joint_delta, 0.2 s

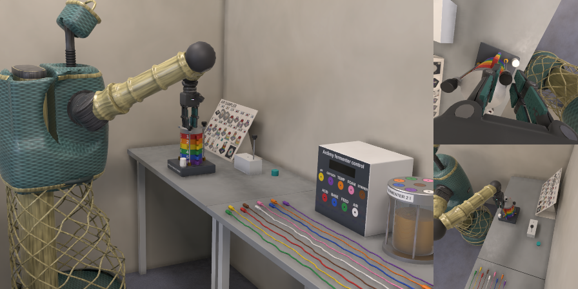R joints 129 43 61 126 -67 -74 160, 565 -119 250, 0 0 -100, -100 -4 -1, 30. Torso joints 571. Base. Camera -618 -2487 780, 48 85 -23, 87 -49 2

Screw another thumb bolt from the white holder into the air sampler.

R484505522497496480319500 T499 B500500500
